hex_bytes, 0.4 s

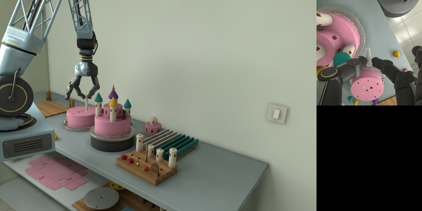R -355 372 1319, -2 100 -1, -95 -2 -31, 6, tips 0 -16 175, 30 94 177, 0 13 178, -30 94 177. Base. Camera 658, 2 29 96, 100 -6 0

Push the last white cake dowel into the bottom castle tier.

34C91D8237F37E7849FFF800800800800800800800800800800800800800800800
